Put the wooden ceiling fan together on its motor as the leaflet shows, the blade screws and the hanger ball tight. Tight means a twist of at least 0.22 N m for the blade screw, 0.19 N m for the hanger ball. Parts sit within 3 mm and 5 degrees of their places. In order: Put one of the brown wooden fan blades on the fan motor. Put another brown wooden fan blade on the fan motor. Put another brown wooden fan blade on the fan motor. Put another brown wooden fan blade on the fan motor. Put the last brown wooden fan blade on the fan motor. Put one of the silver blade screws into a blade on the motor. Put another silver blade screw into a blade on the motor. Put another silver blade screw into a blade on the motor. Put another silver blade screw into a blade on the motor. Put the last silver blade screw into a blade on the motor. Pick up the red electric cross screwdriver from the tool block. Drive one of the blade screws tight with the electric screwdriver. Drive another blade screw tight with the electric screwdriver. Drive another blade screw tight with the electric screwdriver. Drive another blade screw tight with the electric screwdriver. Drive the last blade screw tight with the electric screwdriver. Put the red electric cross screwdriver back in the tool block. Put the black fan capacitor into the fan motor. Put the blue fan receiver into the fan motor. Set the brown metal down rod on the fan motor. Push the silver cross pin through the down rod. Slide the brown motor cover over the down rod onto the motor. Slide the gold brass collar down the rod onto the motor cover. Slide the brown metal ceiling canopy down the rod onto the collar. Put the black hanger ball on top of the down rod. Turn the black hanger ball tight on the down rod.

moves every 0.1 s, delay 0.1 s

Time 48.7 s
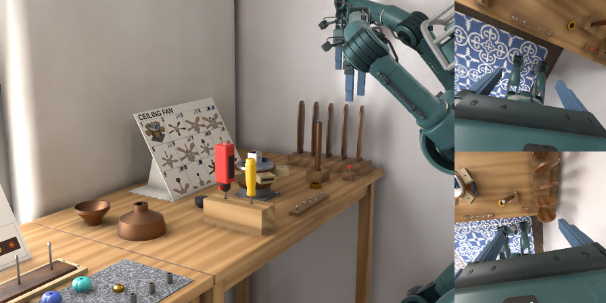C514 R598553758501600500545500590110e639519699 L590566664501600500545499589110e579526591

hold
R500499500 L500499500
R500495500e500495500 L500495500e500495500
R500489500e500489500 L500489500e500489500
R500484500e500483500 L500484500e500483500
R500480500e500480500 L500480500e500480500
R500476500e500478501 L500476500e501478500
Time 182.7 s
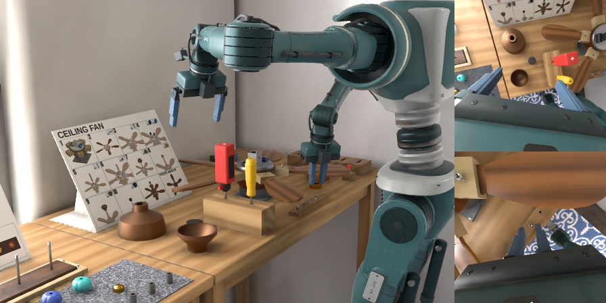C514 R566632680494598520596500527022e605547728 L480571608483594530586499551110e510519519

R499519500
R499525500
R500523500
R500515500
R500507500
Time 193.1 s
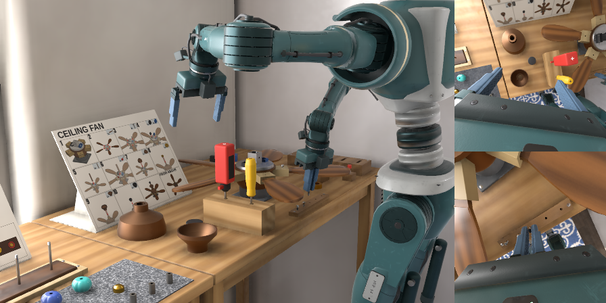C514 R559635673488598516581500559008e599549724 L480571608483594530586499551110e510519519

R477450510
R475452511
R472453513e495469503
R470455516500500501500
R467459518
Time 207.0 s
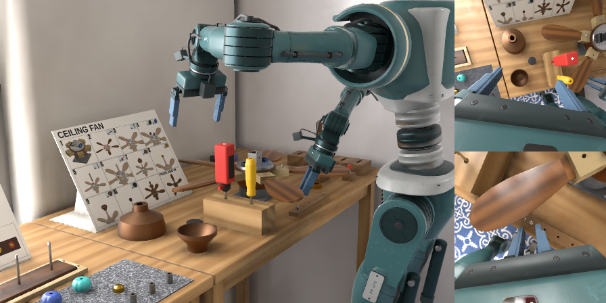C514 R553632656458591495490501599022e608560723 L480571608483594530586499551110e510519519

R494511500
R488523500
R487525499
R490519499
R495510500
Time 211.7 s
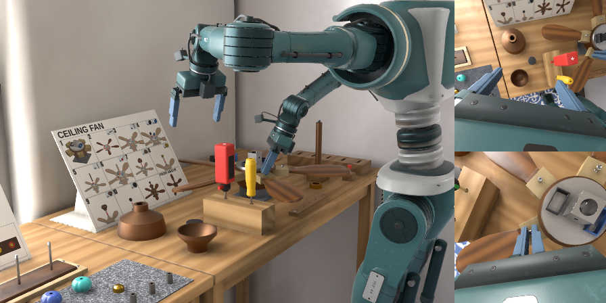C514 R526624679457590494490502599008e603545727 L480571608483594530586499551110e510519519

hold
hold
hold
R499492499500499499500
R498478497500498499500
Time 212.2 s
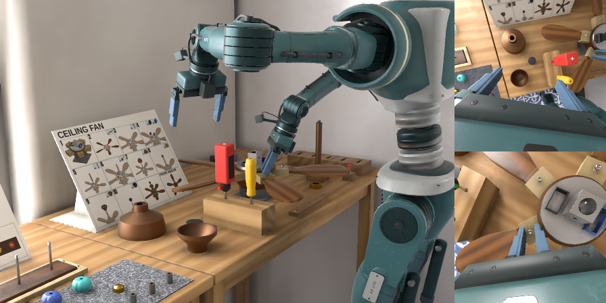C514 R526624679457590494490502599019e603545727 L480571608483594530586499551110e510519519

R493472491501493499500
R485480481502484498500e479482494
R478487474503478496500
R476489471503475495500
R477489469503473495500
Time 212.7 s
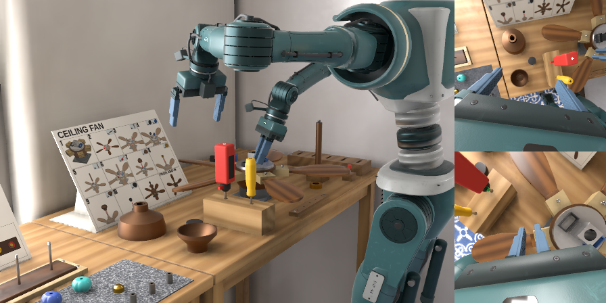C514 R519613670464592487465500594019e595538725 L480571608483594530586499551110e510519519

R477489470503473495500
R479490473503476496500
R481490476502479497500
R484492480502482497500
R487494484502485498500
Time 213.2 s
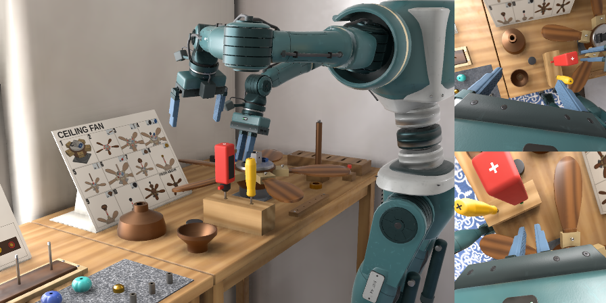C514 R509607655479595479428500569019e579535712 L480571608483594530586499551110e510519519

R490495487501488498500
R492496490501491499500
R495498493501494499500
hold
R500500500
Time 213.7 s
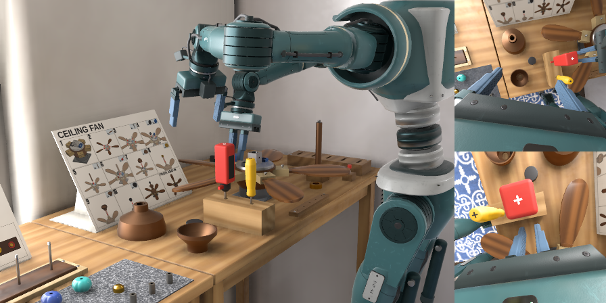C514 R505606649486597478417501555019e572535704 L480571608483594530586499551110e510519519

hold
hold
R499500500500500500540
R500500500500500500540
R500500500500500500540e498496499
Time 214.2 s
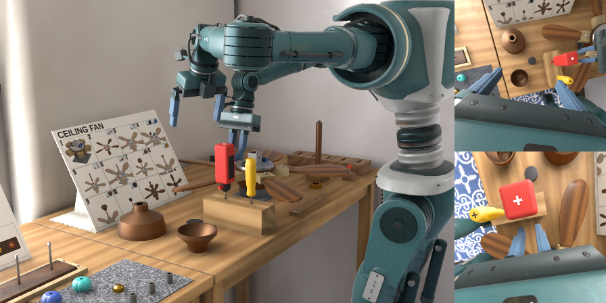C514 R504606649486596478417501556026e572535704 L480571608483594530586499551110e510519519

R500500500500500500536
hold
hold
hold
hold
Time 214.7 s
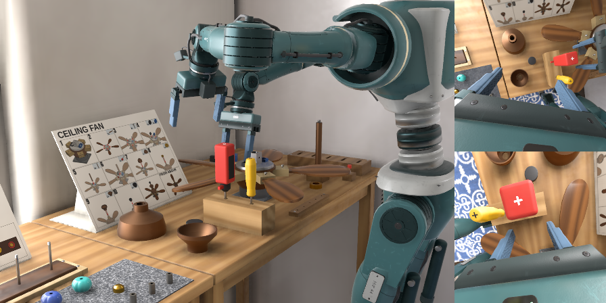C514 R504605649486597478417501556066e572534704 L480571608483594530586499551110e510519519

R496502496
R490506487500501501500
R486508480
R485508479
R486507482
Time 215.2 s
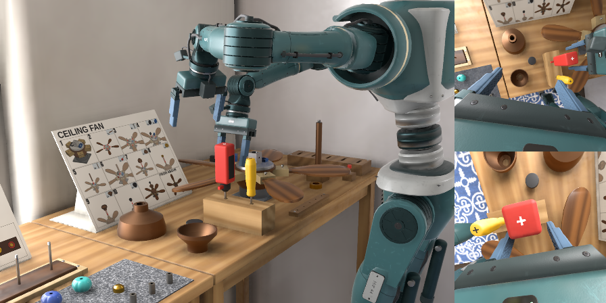C514 R500608643486596478417501556066e569536698 L480571608483594530586499551110e510519519

R489506486
R493504490
hold
hold
hold
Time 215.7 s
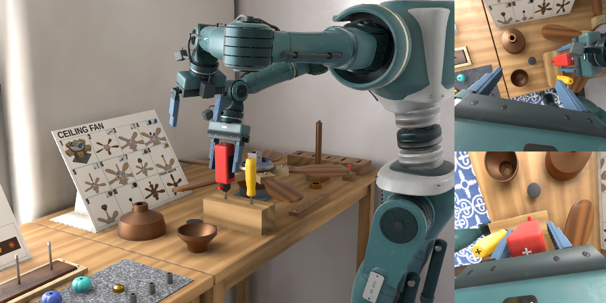C514 R496610638486596478417501556066e566539690 L480571608483594530586499551110e510519519

R500500501500500500460
R500500500500500500460
R500500500500500500460
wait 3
R500500500500500500460
R500500500500500500460
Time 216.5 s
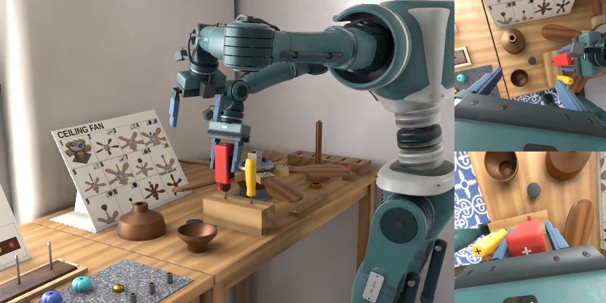C514 R496610638486596478417501556055e566539690 L480571608483594530586499551110e510519519

R500500500500500500460
R499500500500500500490
R499492500500500500490
R500477500500500501490
R500461501e500476509
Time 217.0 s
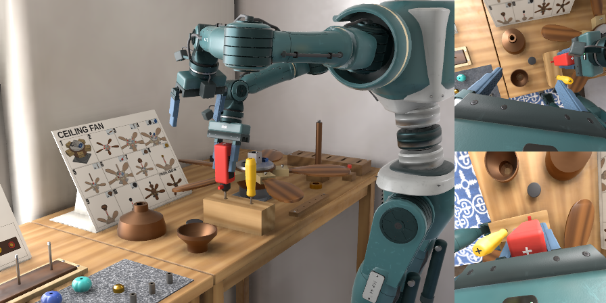C514 R496609638486596477417501556042e566538690 L480571608483594530586499551110e510519519

R500451501e500470509
R503449507501500500500e503470511 Le500499501
R509455519e509475520
R514461530500501499500e516478527 Le500497500
R518468536e519482530
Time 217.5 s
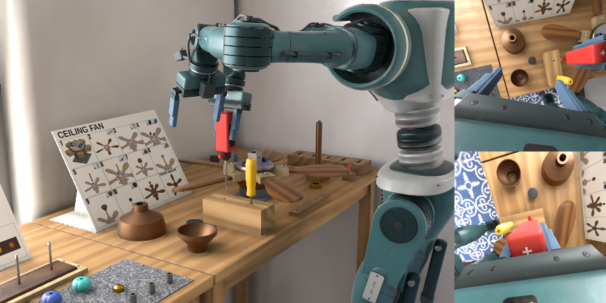C514 R498587642485596478417500556042e567525697 L480571608483594531586499551110e510519519

R521472538e525484533
R525479538
R529486539
R533495539500499500500
R534504535
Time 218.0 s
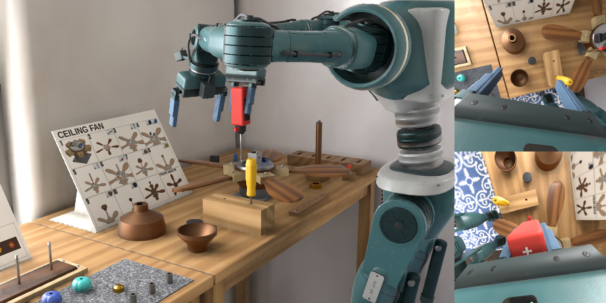C514 R510574662485597478418500557042e581518715 L480571608483594531586499551110e510519519

R533513529e534505525
R528518521e527507518
R522517515e523507514
R513511509e514505508
R506505504e506501503
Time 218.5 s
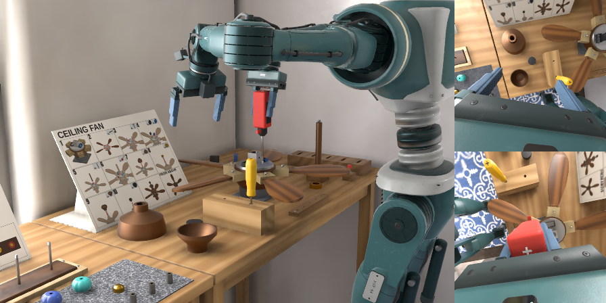C514 R525580676485596478417500556042e597521728 L480571608483594530586499551110e510518519

hold
hold
hold
hold
R500507500
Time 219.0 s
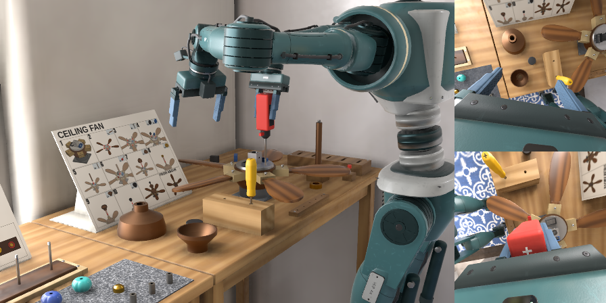C514 R526582677485597479417500556042e599521728 L480571608483594530586499551110e510519519

R501513500
R501513501499500500500
R501508501
R500505500
R500505500
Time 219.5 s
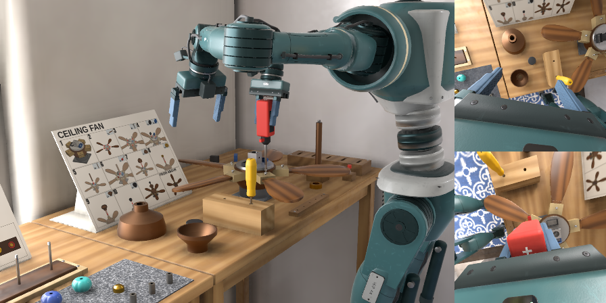C514 R527587678485596478417501556042e599524728 L480571608483594530586499551110e510519519

R500505500
R500506500
R500507500
hold
hold
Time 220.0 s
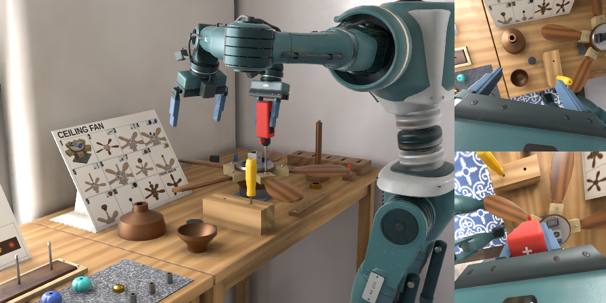C514 R526587677486596478417501556042e599525728 L480571608483594531586499551110e510519519

hold
hold
hold
hold
hold
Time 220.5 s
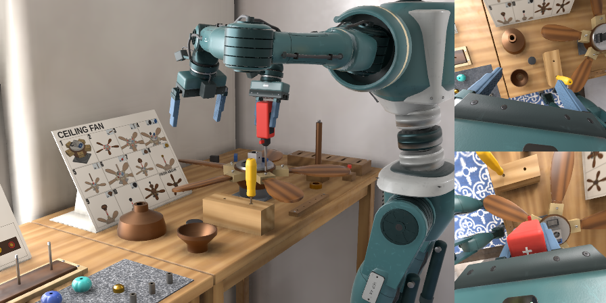C514 R526587677486596478417501556042e598525728 L480571608483594530586499551110e510519519

hold
hold
R500507500
hold
hold
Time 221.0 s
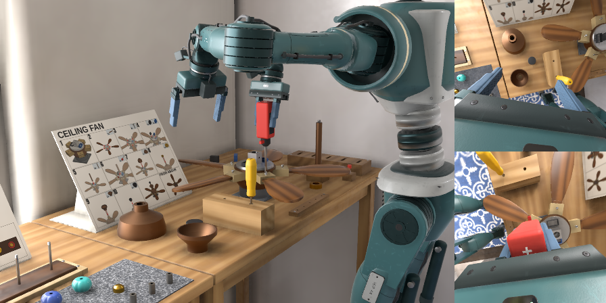C514 R526588677486596478417501556042e598525728 L480571608483594530586499551110e510519519

hold
hold
hold
hold
hold
